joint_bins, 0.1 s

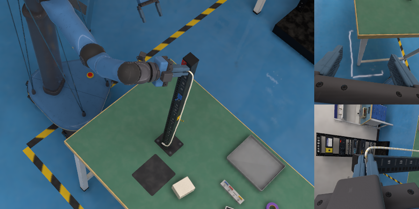R joints 40 83 54 66 -95 23, 716 -484 787, 76 55 -34, 0 -53 -85, 7. L joints 23 -13 114 47 -80 114, 457 200 188, 55 -55 -63, -70 -72 1, 94. Torso joints 801. Base. Camera 729 -1344 2062, -5 48 -88, 96 27 10

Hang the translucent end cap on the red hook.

129 124 131 135 133 131 0 128 128 128 128 128 128 255 128 128 128 128
